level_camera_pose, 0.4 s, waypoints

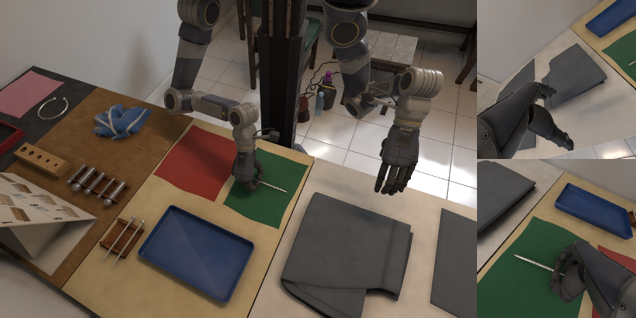R -7 800 481, 35 93 3, -46 21 -86, 0, tips 18 37 106, 19 52 108, 7 45 66, -10 42 59, -21 41 53. L 324 672 423, 0 100 0, 33 0 94, 96, tips 15 12 123, 21 -106 124, 4 -106 125, -13 -107 122, -28 -104 102. Base. Camera 800, -7 81 59, 100 9 0
R498700370535593503454521414000t500500500i500500500m500500500r500500500l500500500 L581668356500600500533500594096t500500500i500500500m500500500r500500500l500500500 B500500500

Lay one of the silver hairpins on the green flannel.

R498701370535593503454521414000t500504498i500496498m500499501r500500501l500499501
